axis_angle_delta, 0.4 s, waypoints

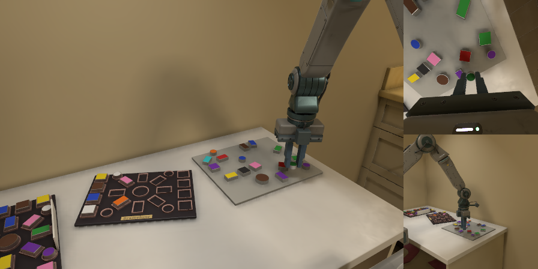R 507 -196 55, 0 1 -100, -45 -89 -1, 20. Base. Camera 31 319 469, 80 -40 -45, -45 -89 -1

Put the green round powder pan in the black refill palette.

position: 2.7 16.2 0.2; rotation: 0.56 0.83 -0.02 0.1; gripper: 1.5
base: 0.0 0.0 0.0
